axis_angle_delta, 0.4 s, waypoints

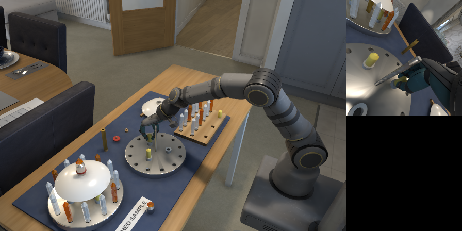R 595 66 891, 0 0 -100, 93 37 0, 9, tips 13 29 104, 21 49 105, 5 52 105. Base. Camera 143 774 1607, 36 -72 -59, -88 -47 4

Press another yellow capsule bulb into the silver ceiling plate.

position: -0.1 0.0 -1.4; rotation: -0.25 0.95 0.18 0.2; gripper: 0.0; thumb: 0.3 2.5 -1.1; index: -0.3 -1.2 -0.5; middle: 0.0 -1.2 -0.6
base: 0.0 0.0 0.0
